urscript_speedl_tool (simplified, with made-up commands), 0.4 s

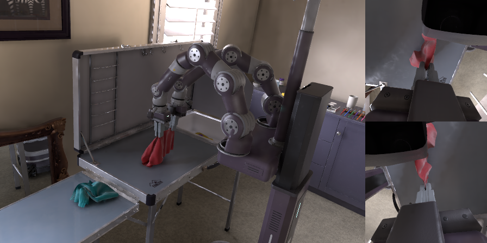R 20 639 1481, -8 99 -11, -81 0 59, 2. L -42 638 1394, 6 100 7, 82 -1 -58, 10. Base. Camera 1580, 4 37 93, 99 -11 0

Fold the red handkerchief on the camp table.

right: speedl(in_tool([-0.096, 0.000, 0.054, 0.00, 0.00, 0.00]), a=5)
right: rq_move(255)
left: speedl(in_tool([0.079, -0.001, 0.075, 0.00, 0.00, 0.00]), a=5)
left: rq_move(242)
set_base([0.000, 0.000, 0.000])
